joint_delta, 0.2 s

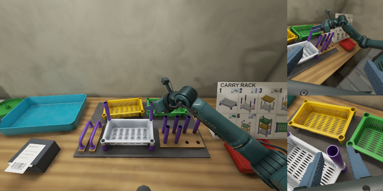R joints 46 27 -47 102 -137 66 13, 566 -45 962, 57 47 -67, 64 -77 0, 42. L joints -13 40 72 142 -48 89 -6, 236 273 1182, 49 -83 -25, -81 -55 22, 110. Torso joints 408. Base. Head 0 36. Camera 117 0 1352, 81 0 -59, 0 -100 0

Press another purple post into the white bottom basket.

R508533521557527539516500 L500500500501500500500500 B500500500 E500500
